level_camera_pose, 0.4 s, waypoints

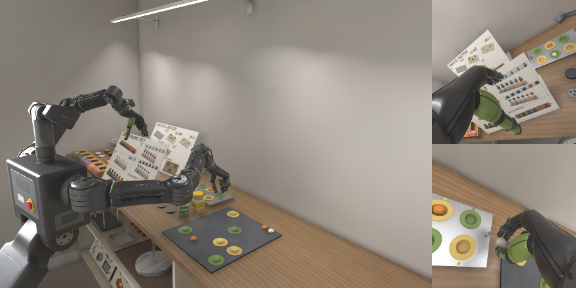R 31 562 1316, -1 100 0, 94 1 35, 17, tips 15 30 125, 24 62 125, 6 63 126, -10 41 63, -21 40 57. L -367 327 1381, 0 100 0, -60 0 -80, 96, tips 15 12 123, 21 -106 124, 4 -106 125, -13 -107 122, -28 -104 102. Base. Camera 645, 1 25 97, 100 -3 0
R508641579499600500594501535017t500500500i500500500m500500500r500500500l500500500 L408582595500600500440500420096t500500500i500500500m500500500r500500500l500500500 B500500500

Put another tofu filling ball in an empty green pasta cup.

R509646600500600500593500537003t501505499i499497500m500498500
